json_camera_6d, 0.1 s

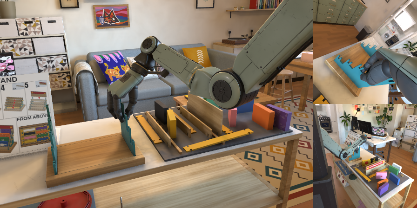R -116 45 878, -6 90 44, -84 20 -51, 0, tips 20 47 149, 26 67 151, 5 64 149, -16 60 145. Base. Camera 469, -4 -94 -35
{"arm": {"position": [-0.116, 0.045, 0.878], "rotation": [0.546, 0.393, -0.740, -0.836, 0.196, -0.513], "gripper": 0.000, "thumb": [0.020, 0.047, 0.149], "index": [0.026, 0.067, 0.151], "middle": [0.005, 0.064, 0.149], "ring": [-0.016, 0.060, 0.145]}, "base": [0.000, 0.000, 0.000]}

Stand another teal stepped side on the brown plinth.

{"arm": {"position": [-0.115, 0.049, 0.876], "rotation": [0.546, 0.414, -0.728, -0.835, 0.203, -0.511], "gripper": 0.000, "thumb": [0.020, 0.072, 0.139], "index": [0.026, 0.048, 0.143], "middle": [0.005, 0.060, 0.147], "ring": [-0.015, 0.055, 0.143]}, "base": [0.000, 0.000, 0.000]}
